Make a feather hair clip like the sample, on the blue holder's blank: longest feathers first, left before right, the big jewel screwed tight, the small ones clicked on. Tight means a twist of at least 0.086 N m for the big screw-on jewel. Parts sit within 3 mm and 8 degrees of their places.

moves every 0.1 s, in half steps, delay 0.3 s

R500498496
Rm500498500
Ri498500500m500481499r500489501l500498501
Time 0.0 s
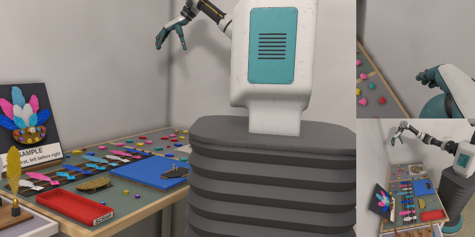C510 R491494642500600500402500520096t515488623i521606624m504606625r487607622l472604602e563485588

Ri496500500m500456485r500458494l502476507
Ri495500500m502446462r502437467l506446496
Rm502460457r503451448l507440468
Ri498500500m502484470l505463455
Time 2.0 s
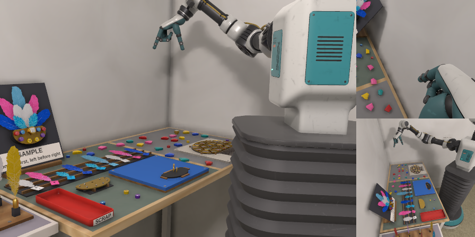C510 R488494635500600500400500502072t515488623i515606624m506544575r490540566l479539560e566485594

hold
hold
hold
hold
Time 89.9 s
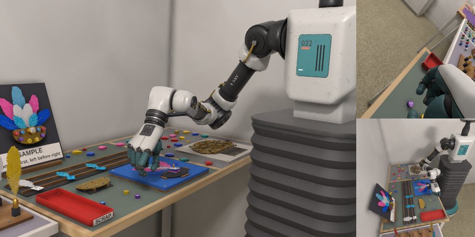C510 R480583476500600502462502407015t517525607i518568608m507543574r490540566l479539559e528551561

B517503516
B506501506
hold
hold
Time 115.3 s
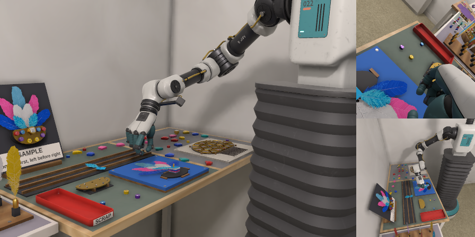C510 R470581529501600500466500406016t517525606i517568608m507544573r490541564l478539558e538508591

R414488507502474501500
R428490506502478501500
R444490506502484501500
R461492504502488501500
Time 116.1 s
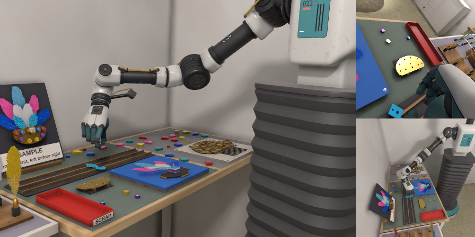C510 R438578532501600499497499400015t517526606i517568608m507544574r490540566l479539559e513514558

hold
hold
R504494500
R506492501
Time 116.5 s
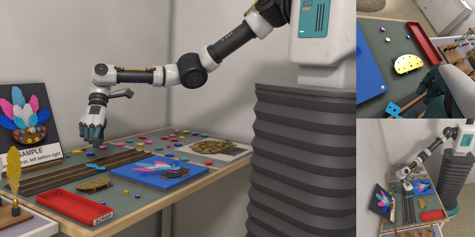C510 R437578532501600500497500400015t517526606i517568608m507544574r490540566l479539559e513514558

hold
hold
hold
R504500497
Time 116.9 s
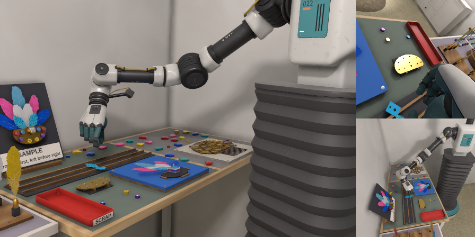C510 R438577533501600500497500400015t517526606i517568608m507544574r490540566l479539559e513514559

R504512497e496512498
R503528499e496530498
R504544500e496546498
R503550499e495548497
R502548501e496544495
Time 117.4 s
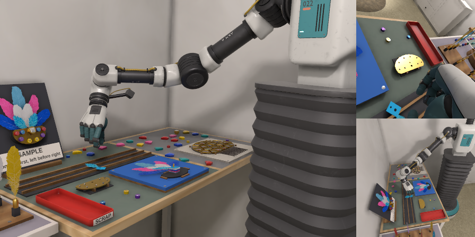C510 R438579533500600500497500400015t517526606i517568608m507544574r490540566l479539559e513517559

R503540499e496542500
R501524498e498540508
Re499526511
hold
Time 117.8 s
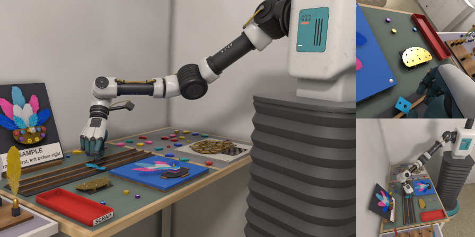C510 R438591533501600500497500400015t517526606i517568608m507544574r490540566l479539559e513527558

hold
hold
hold
hold
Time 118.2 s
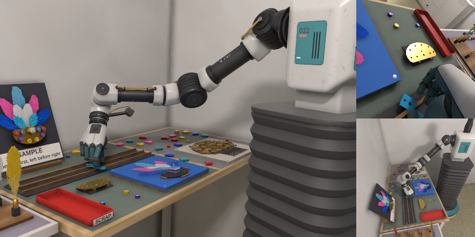C510 R438593533501600500497500400015t517526606i517568608m507544574r490540566l479539559e513530560

R505508498
R506516497499498502500
R506518497
R505512498
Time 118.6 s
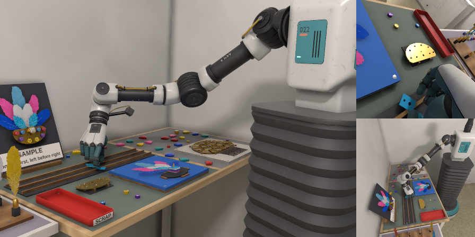C510 R438593533501600500497500400015t517526606i517568608m507544574r490540566l479539559e513530560

R505506498502500501500
hold
hold
Rt501505501i501495500
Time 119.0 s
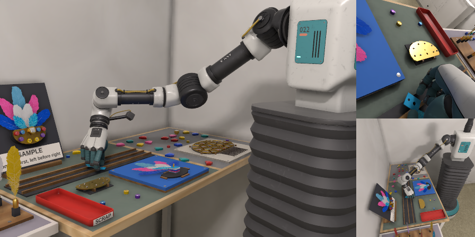C510 R438597532500600499498499400015t517526606i517568608m507544574r490540566l479539559e513531558

hold
Ri501495500
Rt500502500i500495500
Ri500495500
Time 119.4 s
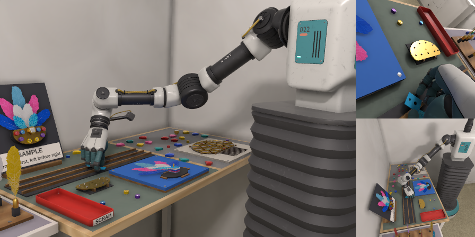C510 R438597532500600500498500400012t517528606i518566608m507544574r490540566l479539559e513531559

Rt500499500i500498499
Rt500501499i501497497m500500498r500500498l500500499
Rt501506498i502493496m500500497r500500497l500500497
Ri501492497m500500497r500500497
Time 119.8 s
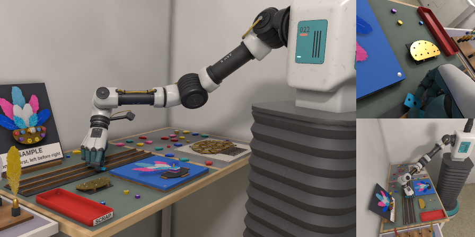C510 R438597532500600500498500400008t517529606i518562609m507544574r490540566l479539559e513531559

Rm500500497r500500497l501500497
Rm500500497r500500497
Rm500500497r500500497l501501498
Rm500500497r500500497l500500498
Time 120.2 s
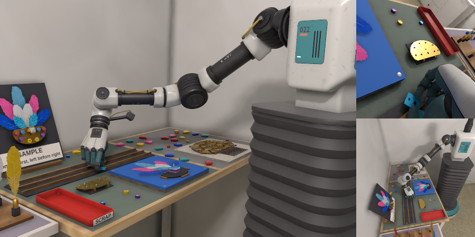C510 R438597532500600500498500400008t518530606i518562609m507544571r490540563l479539556e513531559

hold
R503492499t499505498m500500497r500501498l500500498
R503476499
R505456498m500500497r500501498
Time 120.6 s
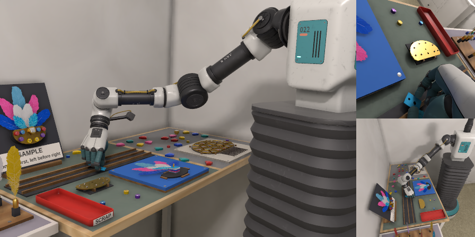C510 R438597532500600500498500400008t518530606i518562609m507544567r490540559l479540554e513531559

R508438498
R527442492498506499500m500501498r499501499l500501499
R557462483495516497500
R582484475491522495500
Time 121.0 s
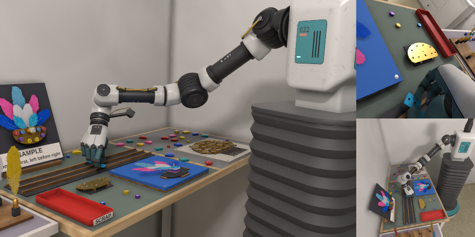C510 R439591532500600500498500400008t518530607i518562609m507544564r490541557l479540552e515530563

R594492470489524494500r500502499l500501499
R595494468489524494500
R593496469491524495500
R587498470491522495500
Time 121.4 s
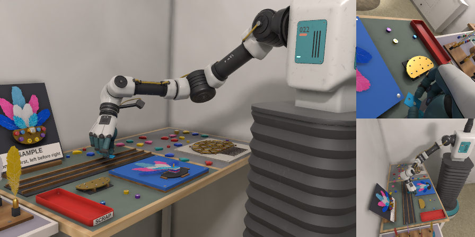C510 R451585528501600496487497401008t518530607i518562609m507545563r490542556l478541551e526525583

R574498474492520493500
R552498481494514494500
R525498488
hold
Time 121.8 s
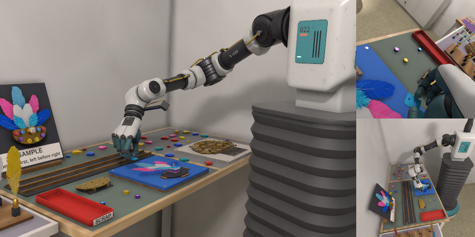C510 R469585522504599490471492405008t518530607i518562609m507545563r490543556l478542550e532509597

hold
hold
hold
R500498496
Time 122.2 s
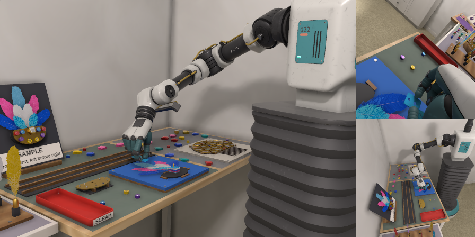C510 R474585521505599488466490406008t518530607i518562609m507545563r490543556l478542550e532506598

hold
hold
hold
B500503496
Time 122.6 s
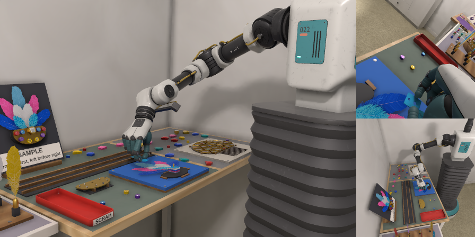C510 R474585520505599488466490406008t518530607i518562609m507545563r490543556l478542550e532508598

B498514485
B496528469
B495541456
R512492491 B495547449
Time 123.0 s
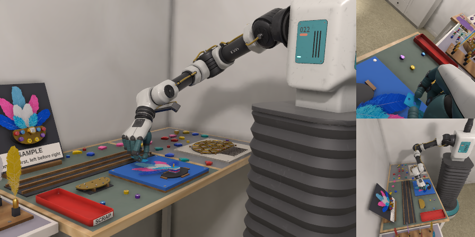C510 R474585521505599488465490407008t518530607i518562609m507545563r490543556l478542550e536508598

B495547450
B496538458
B497524473
hold
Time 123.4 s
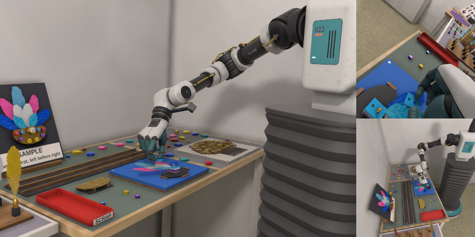C510 R491584523503599488453491412008t518530607i518562609m507545563r490543556l478542550e563508591

hold
hold
hold
hold
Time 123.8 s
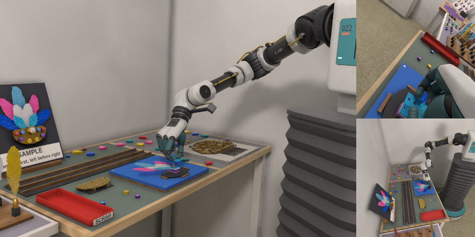C510 R499585523502599487448490415008t518530607i518562609m507545563r490543556l478542550e571508588

hold
hold
hold
hold
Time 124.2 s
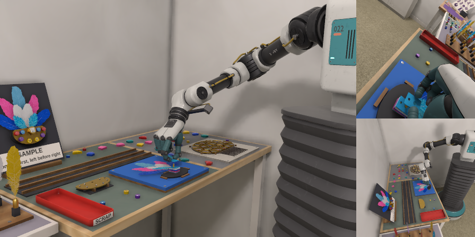C510 R498585524503599487448490415008t518530607i518562609m507545563r490543556l478542550e571508589

Rt498505497
hold
R502500496502500501500
R504504497504500502500
